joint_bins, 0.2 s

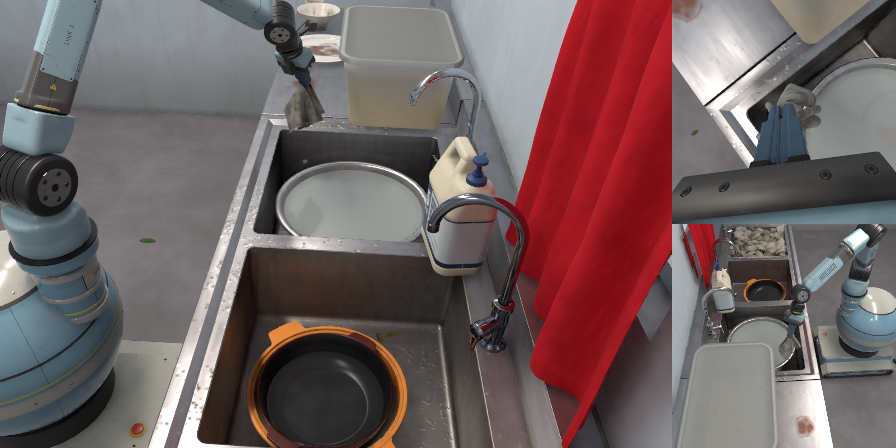R joints -68 31 -34 98 50 35 123, 687 545 448, 24 45 -86, 88 -47 0, 3. Camera 836 -933 1107, -2 78 -62, 100 5 3

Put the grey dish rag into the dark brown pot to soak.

134 119 125 144 128 122 124 15
